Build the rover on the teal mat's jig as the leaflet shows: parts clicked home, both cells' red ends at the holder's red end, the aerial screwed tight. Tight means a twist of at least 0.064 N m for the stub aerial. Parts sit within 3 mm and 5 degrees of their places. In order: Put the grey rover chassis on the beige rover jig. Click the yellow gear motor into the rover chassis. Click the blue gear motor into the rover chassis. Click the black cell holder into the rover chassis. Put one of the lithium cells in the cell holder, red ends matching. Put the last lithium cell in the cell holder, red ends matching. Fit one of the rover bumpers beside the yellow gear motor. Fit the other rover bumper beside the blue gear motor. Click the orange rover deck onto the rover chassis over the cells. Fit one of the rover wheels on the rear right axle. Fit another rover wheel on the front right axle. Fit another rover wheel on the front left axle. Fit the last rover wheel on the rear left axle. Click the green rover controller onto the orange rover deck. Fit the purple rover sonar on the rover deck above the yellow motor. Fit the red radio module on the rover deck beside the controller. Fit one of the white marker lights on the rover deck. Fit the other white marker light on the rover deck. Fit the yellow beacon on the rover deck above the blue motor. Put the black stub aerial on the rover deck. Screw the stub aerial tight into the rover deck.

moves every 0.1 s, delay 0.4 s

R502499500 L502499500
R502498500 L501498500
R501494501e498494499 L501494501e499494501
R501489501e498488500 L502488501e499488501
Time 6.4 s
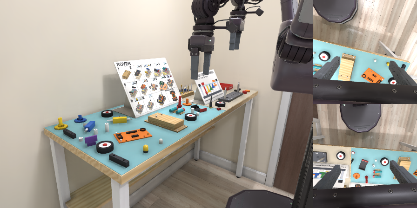C517 R592509493500600500449500414110e665430535 L540529422500600500449500414110e593454369

R502484500e498483500 L502483500e499483500
R502479500e499480499 L502478500e499480501
R502474500e501479498 L501474500e500477502
R502474501e501479497 L501474500e500477502
R502477501e500479498 L502477501e499479501
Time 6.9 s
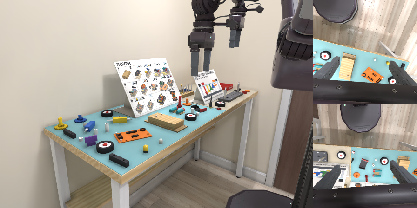C517 R592505493500600500449500414110e665427535 L540525422500600500449500414110e593451369

R501480500e498480499 L502479501e499479501
R501480500e498480499 L501479500e499479501
R502480500e498480500 L501480500e499480500
R502479501e499480500 L502480500e499480500
R502479501e499480499 L502479500e499480501
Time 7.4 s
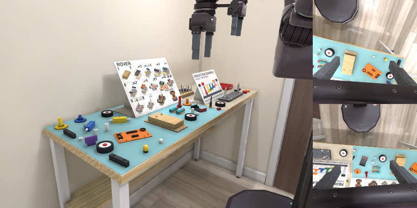C517 R592492493500600500449500414110e666416534 L540512422500600500449500414110e593440370

R502480500e498480499 L502479501e499480501
R502480500e498480500 L502479501e499480501
R502480501e498480499 L502479500e499480501
R501480501e499480499 L502479500e499480501
R501480500e498480499 L502480500e499480501
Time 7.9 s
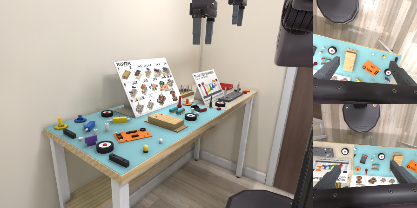C517 R592481493500600500449500414110e666405534 L540501422500600500449500414110e594429370

R502480500e498480499 L502480500e498480501
R502480500e498480500 L501480501e498480501
R502481501e498480500 L501480501e498480501
R502481501e498480500 L502480500e499480500
R502482500e497480500 L502482500e498481500
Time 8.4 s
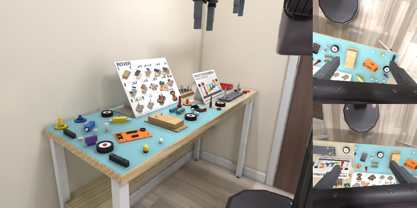C517 R592469493500600500449500414110e666392534 L540489422500600500449500414110e594415370

R502487500e496482501 L502487501e497484499
R502493500e497490500 L502493501e497491500
L501497500
hold
hold
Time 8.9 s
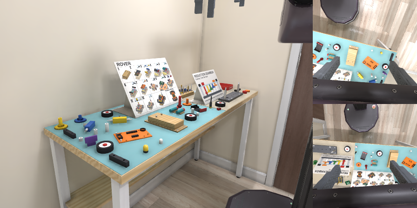C517 R592460493500600500449500414110e665383534 L540480422500600500449500414110e593407369

R502499501
hold
B502500499
B508501496
B517503492
B527504488
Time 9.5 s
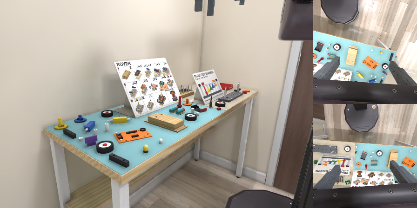C517 R592459493500600500449500414110e665380535 L540479422500600500449500414110e593405369

B535505484
B542505481
L499500503 B546506479
B548506477
B548506477
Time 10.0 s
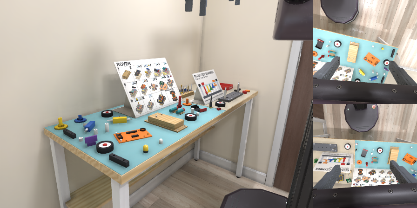C517 R584459499500600500446500416110e657380539 L529479430500600500446500416110e579404376

B547506478
B544506480
B538505482
B531504485
B523503489
